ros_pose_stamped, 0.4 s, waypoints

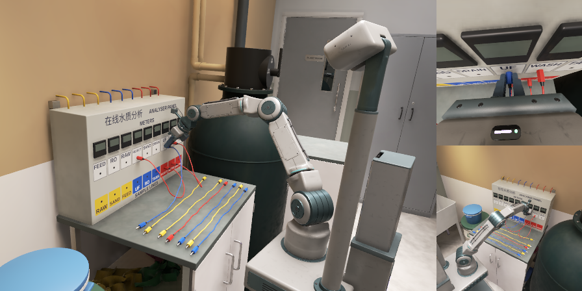R 782 -20 194, 62 16 -77, 27 -96 1, 14. Base. Camera -224 942 605, 57 -77 -28, -79 -61 7
pose: {position: {x: 0.7818, y: -0.0204, z: 0.1942}, orientation: {x: -0.932, y: -0.128, z: -0.336, w: 0.040}}
gripper: {position: 0.0138}
base: {forward: 0.0000, left: 0.0000, turn_left: 0.000}

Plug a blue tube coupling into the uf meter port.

pose: {position: {x: 0.7816, y: -0.0210, z: 0.1951}, orientation: {x: -0.931, y: -0.128, z: -0.339, w: 0.041}}
gripper: {position: 0.0248}
